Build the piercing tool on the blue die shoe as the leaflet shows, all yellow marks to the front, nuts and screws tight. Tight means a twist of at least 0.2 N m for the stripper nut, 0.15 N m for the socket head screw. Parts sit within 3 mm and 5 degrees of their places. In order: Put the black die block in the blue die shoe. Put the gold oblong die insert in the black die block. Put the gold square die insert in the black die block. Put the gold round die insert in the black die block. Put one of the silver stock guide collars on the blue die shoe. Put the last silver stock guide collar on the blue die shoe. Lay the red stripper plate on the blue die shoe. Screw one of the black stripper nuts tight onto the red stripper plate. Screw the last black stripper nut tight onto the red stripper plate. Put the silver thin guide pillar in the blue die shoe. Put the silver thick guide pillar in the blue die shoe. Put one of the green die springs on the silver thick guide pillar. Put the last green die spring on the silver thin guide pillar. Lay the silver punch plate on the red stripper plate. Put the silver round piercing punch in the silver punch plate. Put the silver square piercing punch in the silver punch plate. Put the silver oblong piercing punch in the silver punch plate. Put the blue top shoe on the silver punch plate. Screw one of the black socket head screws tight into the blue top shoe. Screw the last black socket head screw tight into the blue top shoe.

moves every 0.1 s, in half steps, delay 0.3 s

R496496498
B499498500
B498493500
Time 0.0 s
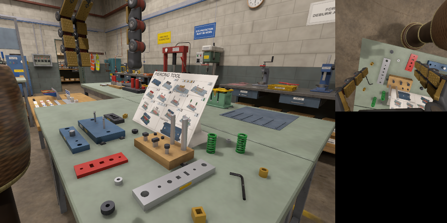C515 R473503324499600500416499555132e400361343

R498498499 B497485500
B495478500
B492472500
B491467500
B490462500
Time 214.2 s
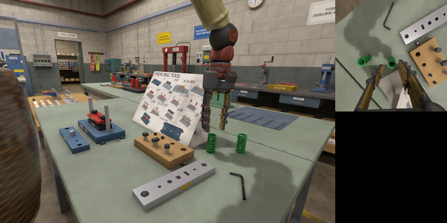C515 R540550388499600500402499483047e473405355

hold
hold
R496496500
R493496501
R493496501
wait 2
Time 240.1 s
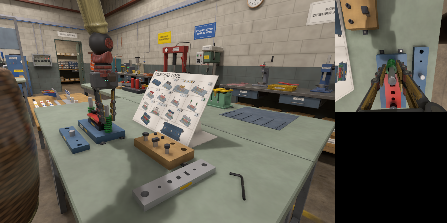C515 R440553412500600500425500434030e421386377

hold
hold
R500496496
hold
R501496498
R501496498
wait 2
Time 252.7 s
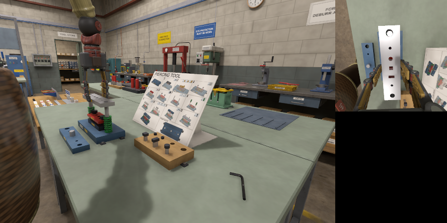C515 R423535431500600500575500566056e407377376

hold
R502488496
hold
hold
hold
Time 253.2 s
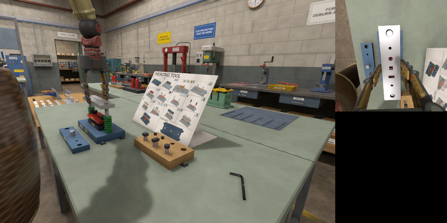C515 R423537431500600500575500566056e407378377

hold
R499512497
R499534497
R500536496
R503520499
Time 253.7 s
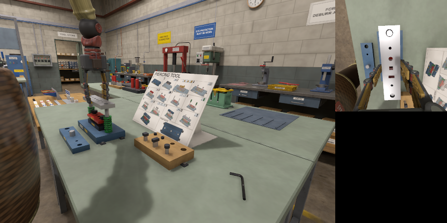C515 R423537431500600500575500566056e407378377

R502502496
hold
hold
hold
hold
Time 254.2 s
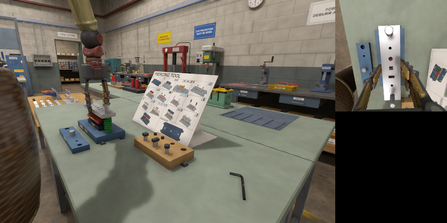C515 R423546431500600500575500566056e409384382

R501498498500500500510
R501496498500500500509
hold
hold
hold
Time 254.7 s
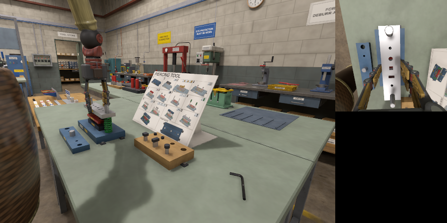C515 R423546431500600500575500566056e409384382

hold
hold
R501498494
hold
hold
hold
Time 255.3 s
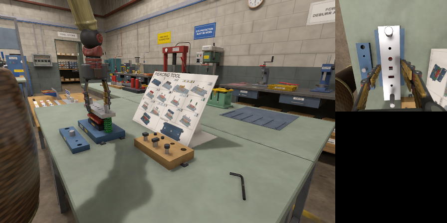C515 R423546431500600500575500566065e409384383

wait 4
R500488496
R500474496502500501468
R505456493
R514444487
R538442468
R559448449498500499500
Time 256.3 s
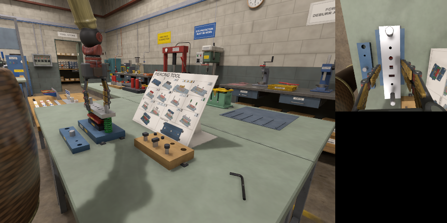C515 R423544431500600500575500566065e409382381

R578462436
R590476428
R593488425
R593494425
R592500424
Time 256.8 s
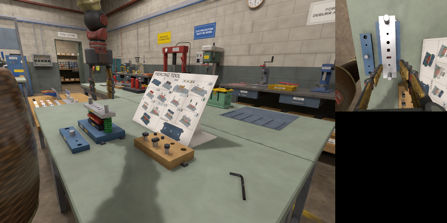C515 R435531421500600501575500566049e413373368

R592504422
R594506423
R594506423
R594508423
R592512424
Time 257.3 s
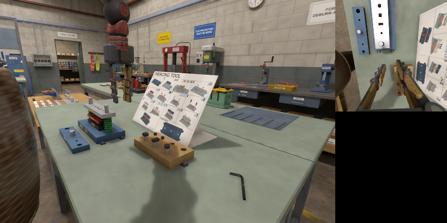C515 R460530402499600501575500566033e425371358

R589522425
R587532429
R577546437
R562554448
R539558465
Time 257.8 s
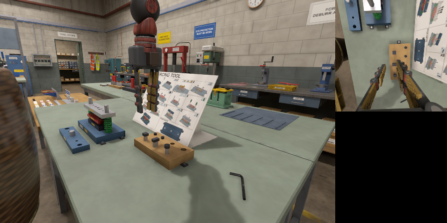C515 R483533384499600501575500566033e440375349

R521554481
R505540493
R499524497
R498508499
hold
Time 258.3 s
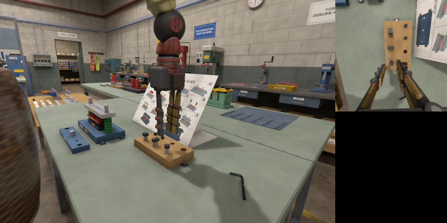C515 R500548370499600501575501566033e455386347

hold
hold
hold
R496498500
R495498502
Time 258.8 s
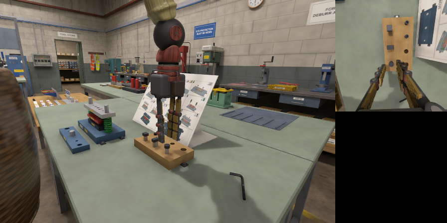C515 R500551370500600500575500566033e456389348

hold
R496498500
hold
hold
R496508498
R497522497
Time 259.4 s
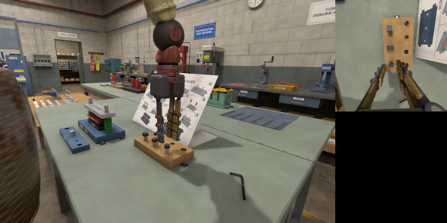C515 R500552370500600500575500566033e456389348

R497526497
R500520500
R500508500
R496500498
hold
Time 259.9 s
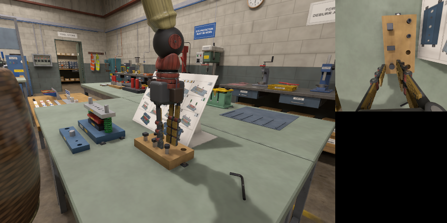C515 R500556370499600500575500566033e458392349

R496496498499500497476
hold
R497496501500500500500
hold
hold
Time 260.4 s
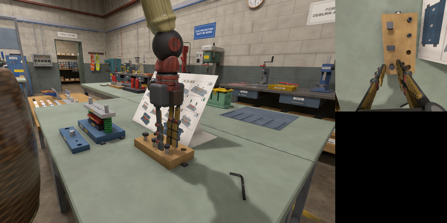C515 R500558370500600500575500566033e459393349

hold
hold
hold
hold
hold
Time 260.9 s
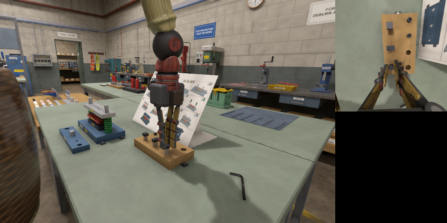C515 R500558370500600500575500566016e459393349

R498486499
R498474499
R498454499
R494436499
R486416507
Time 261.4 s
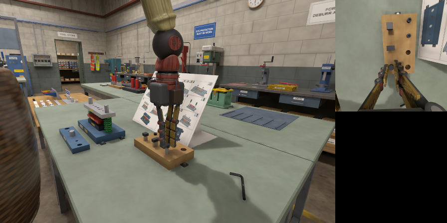C515 R500556370500600500575500566016e459393349

R475404518
R455404535
R435414550
R420432564
R413448569
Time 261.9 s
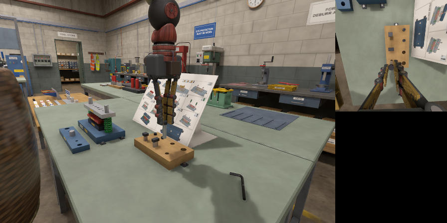C515 R497536373501600500575499566016e448380346

R407464573
R407474575
R404482576
R402486575
R402486575
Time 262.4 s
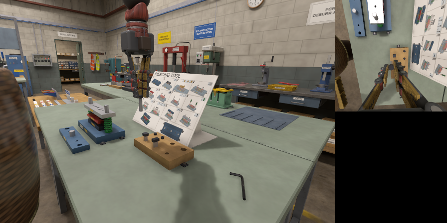C515 R475522391501600499575500566016e429368349

R402488575503500503500
R404488576
R404492576
R404496576
R406502573
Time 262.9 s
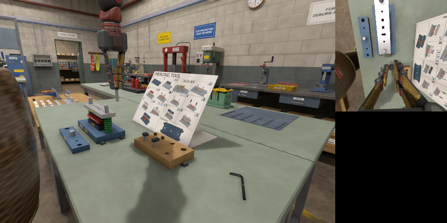C515 R449518411501600499575500566016e416366356

R412512569
R424526561
R444538544
R467544525
R485536509
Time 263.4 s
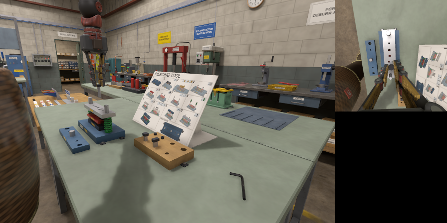C515 R424520431501600499575500566016e405368366

R496524498
R499510497
hold
hold
hold
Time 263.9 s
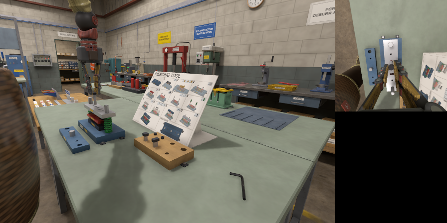C515 R418529437500600500575500566016e403374375

hold
hold
R504496495
R505496493
R504496495
hold
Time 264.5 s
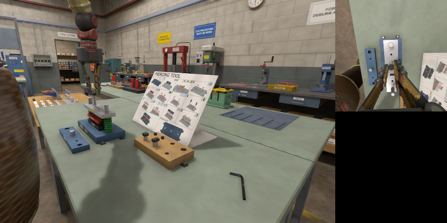C515 R417530437500600500575500566016e403375376

hold
hold
R500498496
R500502496
hold
R501502498
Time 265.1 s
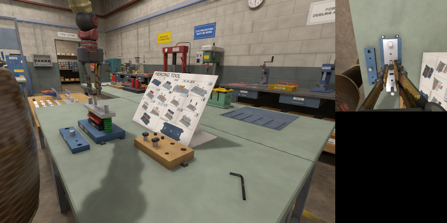C515 R418530436500600500575500566016e404375376

R501502498
hold
R501500498
R500500496
R500502496
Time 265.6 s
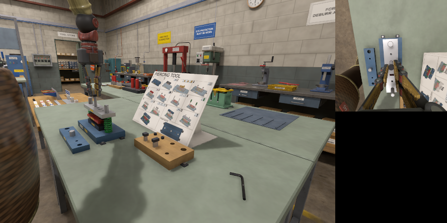C515 R418531436500600500575500566016e404376377

R502504496
R501504498
R501504498
hold
R500498496
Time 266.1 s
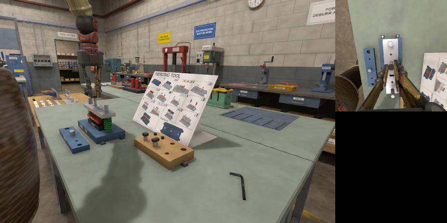C515 R418532436500600500575500566016e404376377

hold
hold
R502516496
R502534496
R501536498
